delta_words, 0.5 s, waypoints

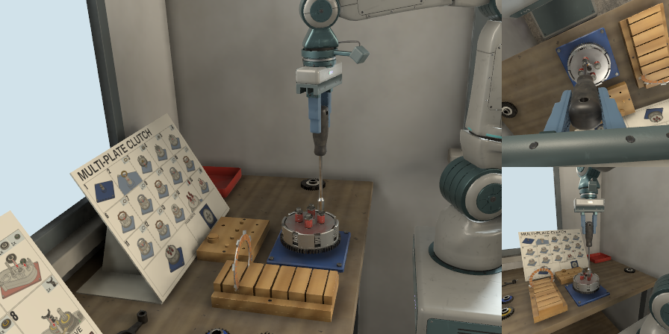R 125 289 992, 0 100 0, -55 0 -83, 31. Base. Camera 1402, -2 35 94, 100 6 0

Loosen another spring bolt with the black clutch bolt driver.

R left 1 up 10 near 1 cw 17 close 31 B500500500
